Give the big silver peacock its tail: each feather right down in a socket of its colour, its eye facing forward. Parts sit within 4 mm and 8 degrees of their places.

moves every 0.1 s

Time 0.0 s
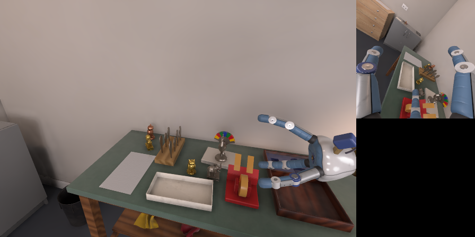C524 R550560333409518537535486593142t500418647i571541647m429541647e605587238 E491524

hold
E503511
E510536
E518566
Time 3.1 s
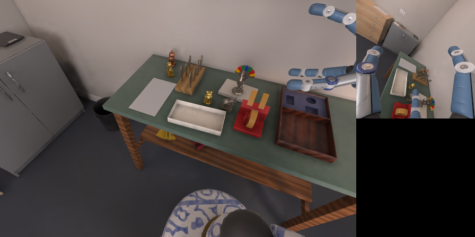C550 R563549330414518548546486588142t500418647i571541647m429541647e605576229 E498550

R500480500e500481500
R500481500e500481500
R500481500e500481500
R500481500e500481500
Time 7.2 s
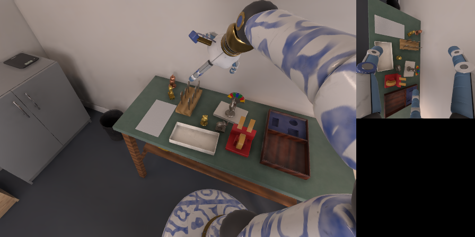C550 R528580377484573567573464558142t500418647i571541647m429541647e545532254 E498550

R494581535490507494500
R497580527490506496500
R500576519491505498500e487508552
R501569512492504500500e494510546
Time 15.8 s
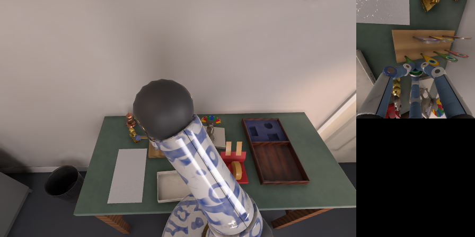C550 R482678364500591541545464581005t500490647i507503647m488506647e496552297 E498550

R499478500t500516492i482491487m521488487
R499478500t500519488i477488481m526485481
R499481500i478489483
R500489500t500518489i478489483
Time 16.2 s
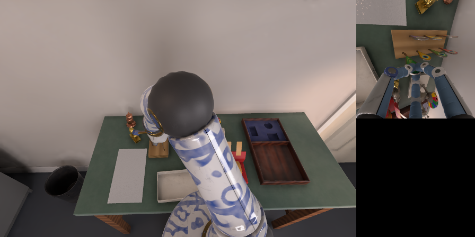C550 R481669364500591541545464581000t500494646i506502645m491506647e503547295 E498550

Rm524485482
hold
hold
R504488500501499501500
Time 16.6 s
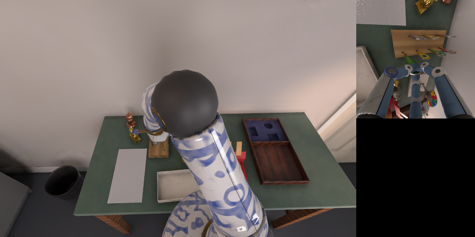C550 R482667364500591541545464581000t500494646i506502645m491506647e504546294 E498550

R509474501501497501500
R516463501501494502500
R522458502501492502500
R529458504502489502500
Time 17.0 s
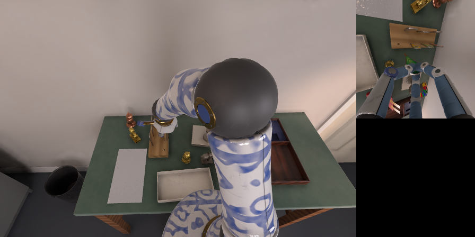C550 R488653365495591542540463584000t500494646i506502645m491506647e518538289 E498550

R535463505502485502500
R539472507501483503500
R541481508502482503500
R542488508503481502500
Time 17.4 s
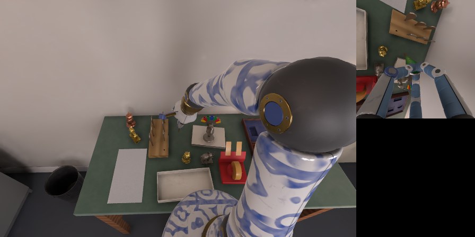C550 R506640368479588542517461591000t500494646i506502645m491506647e536534281 E498550

R544492508503479502500
R546495509503478503500
R551495511504477503500
R554495512505475503500
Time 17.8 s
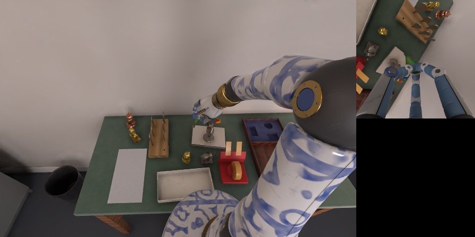C550 R526637371463585536488457589000t500494646i506502645m491506647e547534283 E498550

R555495511505474504500
R555496511505474504500
R554496512505475504500
R551497514505476505500
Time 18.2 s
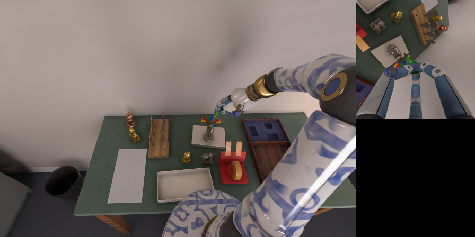C550 R549635376445580524459449576000t500494646i506502645m491506647e564541292 E498550

R546499521505478506500e547536529
R538502528504481507500
R525507534503486506500
R511512534502491505500
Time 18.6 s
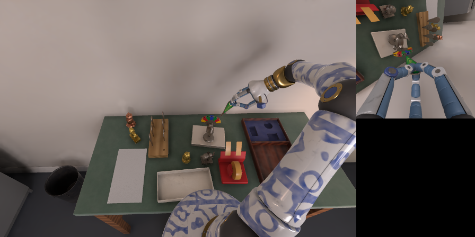C550 R563637388433573512447441561000t500494646i506502645m491506647e581559306 E498550

R500515525502496503500
R496515513
R496509505
R498503502500500500500
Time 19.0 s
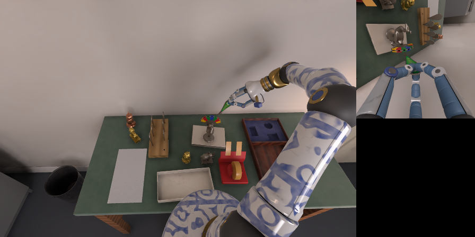C550 R562642394431572511446439559000t500494646i506502645m491506647e584568314 E498550

hold
hold
hold
R499500499500501500500
R497503496500502500500
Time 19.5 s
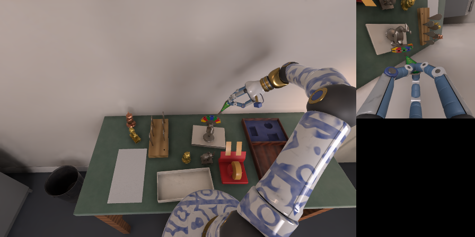C550 R562642393431572512447439559000t500494646i506502645m491506647e584568313 E498550

R494506493500502500500
R494506495
R497504499
R498502501
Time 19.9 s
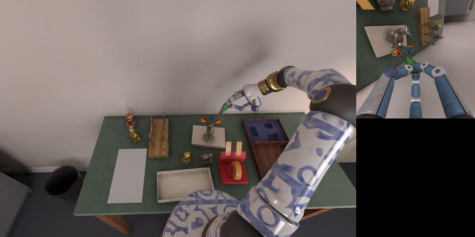C550 R560645392431572513448439560000t500494646i506502645m491506647e584566312 E498550

R499502502
R499502501
R499502501
R498502501
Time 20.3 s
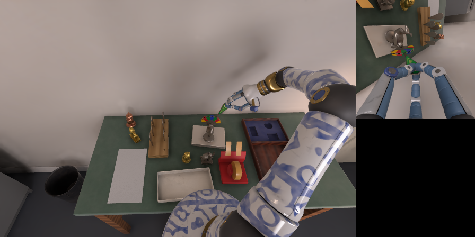C550 R559645392431572513448439560000t500494646i506502645m491506647e584567313 E498550

R498503502
R498504501
R499504500
hold
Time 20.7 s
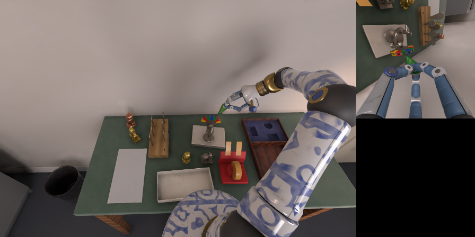C550 R559647393431572513448439560000t500494646i506502645m491506647e584567313 E498550

hold
hold
R498505500
R496508500500501500500
R496509500
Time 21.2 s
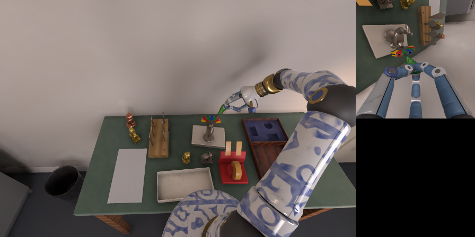C550 R558648393431572513448439560000t500494646i506502645m491506647e584568314 E498550

R496510500501500500500
R495511501501500500500
R495511500
R496508500500501500500
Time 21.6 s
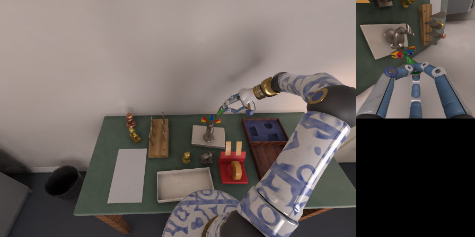C550 R557651393431571514448438560000t500494645i506502645m491507647e584568314 E498550

hold
hold
R498502501t500513492i483491488m518487487
R499500501t500504498i494497497m507495497
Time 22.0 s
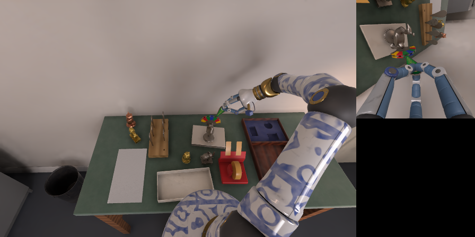C550 R557651393431571515449438560000t500494645i506503645m491507647e584568314 E498550

R499499500t500499500i501500500m500501500
R499500500t500499500i501501500m499501500
Rt500499499i501501499m499501499
Rt500499499i501501499m499501499
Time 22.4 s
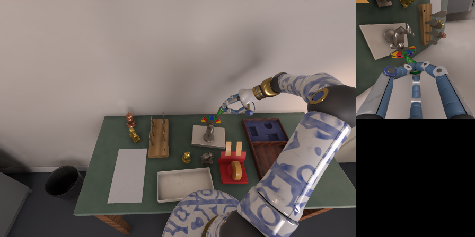C550 R557651393431571515449438560004t500492646i508504646m489509647e584568314 E498550

Rt500494500i505503500m496502499
Rt500489501i508505501m491503500
Rt500489501i508505501m493502500
Rt500494501m497500500
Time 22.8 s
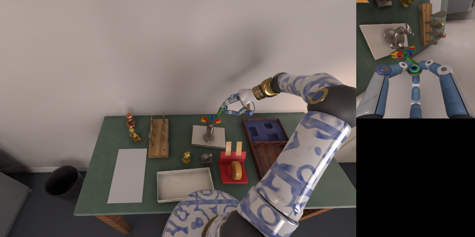C550 R557651393431571515449438560022t500481646i515508646m482511647e584568314 E498550

hold
Ri501501500
hold
R500499500
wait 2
R504490499
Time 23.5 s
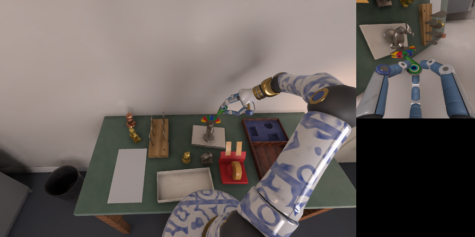C550 R557651393431571515449438560023t500480647i517509646m483510646e584568314 E498550

R508479498
R512470496
R513465492499501500500
R509467479497505498500
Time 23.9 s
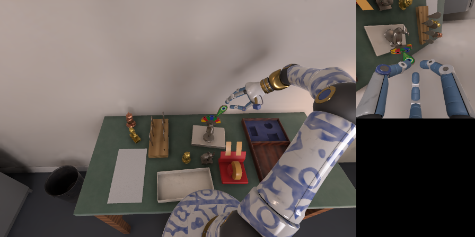C550 R561641391432571515449439560023t500480647i517509646m483510646e583563309 E498550

R501473465496510496500
R488482458494515494500
R476491458493518493500
R463500470493521493500
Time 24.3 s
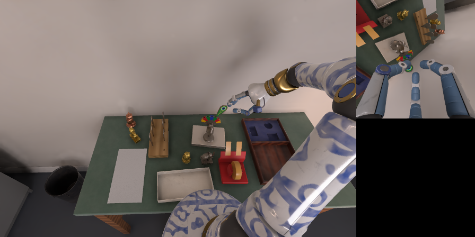C550 R559631377440577522457446573023t500480647i517509646m483510646e571544292 E498550

R454506484494522494500
R450510497495521495500
R449512504496520495500
R449512507497519496500
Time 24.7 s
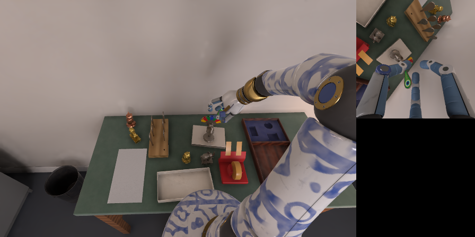C550 R537635372458585534482456588023t500480647i517509646m483510646e554536285 E498550

R449512508499519497500
R449513509499520497500
R450513509500520497500
R452512508501518498500
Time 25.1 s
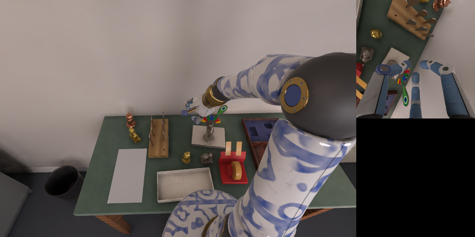C550 R515641376474587542507458590023t500480647i517509646m483510646e543536287 E498550

R455511507501517499500
R457511508501516499500e460505511
R457512508502516499500e454508509
R459515508502516499500e447512507
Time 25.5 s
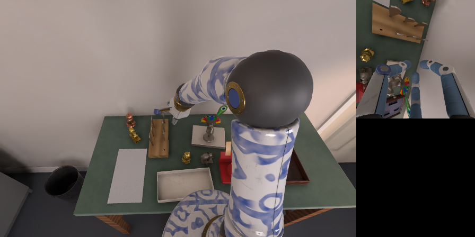C550 R499645379484586548525456586023t500480647i517509646m483510646e526538292 E498550

R461522510503515499500e440518506
R467529512503514499500e439525507
R477535512503510499500e448528510
R487537511502505500500e460527513
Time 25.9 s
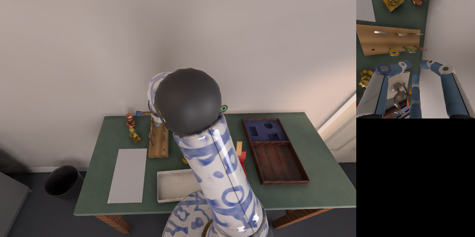C550 R483658384496584553542453577023t500480647i517509646m483510646e503547296 E498550

R496533509501502500500e473523514
R500525507e485517512
R501512503
hold
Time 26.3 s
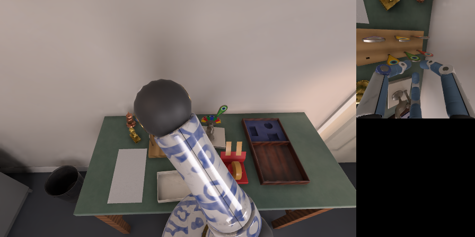C550 R481668387497584554544452576023t500480647i517509646m483510646e495555300 E498550

hold
hold
R500507503501501500500
R499514506502502500500
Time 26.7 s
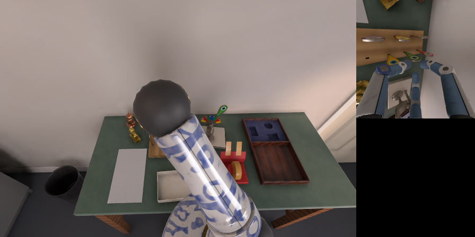C550 R481668387497584554544452576023t500480647i517509646m483510646e494556301 E498550

R498519510501502500500
R499521513
R501519512
R500514509t500503499i498499500m502499500
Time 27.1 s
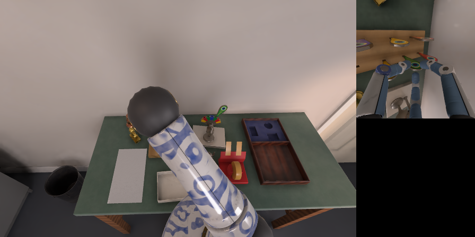C550 R481678392499583555546451574023t500480647i517509646m483510646e489563306 E498550

R500509506t500506499i496498500m504498500
R500505503t500505500
Rt500504500i496498500m504498500
Rt500504500i496498500m504497500
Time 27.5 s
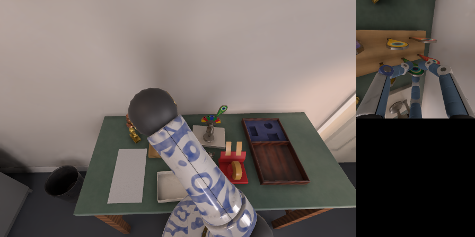C550 R481680394499583555545451574015t500485646i514508646m486508646e489566308 E498550

Rt500504500i496498500m504497500
Rt500504500i496498500m504497500
Rt500504500i496498500m504497500
R500499501t500499500i496498500m500500499
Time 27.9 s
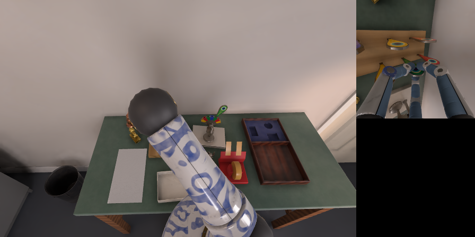C550 R481680394499583556545451574006t500490647i510505647m489506648e489566308 E498550

R500494501t500499500i495497500m500500499
R500487500i495497500
R500481499t500505498i494497497m508496497
R500477500t500513494i487493490m517491491
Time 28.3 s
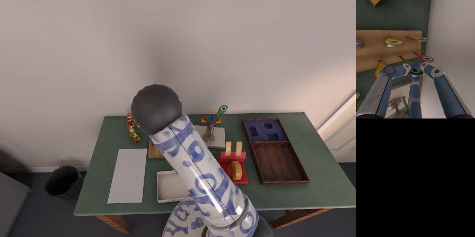C550 R481674394498583556545451574003t500490646i506503647m489506647e491562306 E498550

R500478500t500519489i479489482m525486483
R500482500t500518489i478489482m525486482
R500490500i479489483
hold
